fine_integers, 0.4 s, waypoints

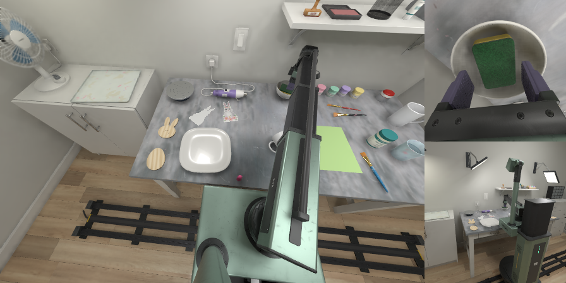R 845 -243 93, 0 0 -100, -93 38 0, 76. Base. Head 6 59. Camera 23 177 671, 52 5 -85, 10 -100 0
84500,-24321,9264,17523,-26036,-21,7557,0,0,0,999,10240

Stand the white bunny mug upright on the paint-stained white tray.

84496,-24321,11960,17519,-26033,-22,7557,-2,-3,0,995,10240
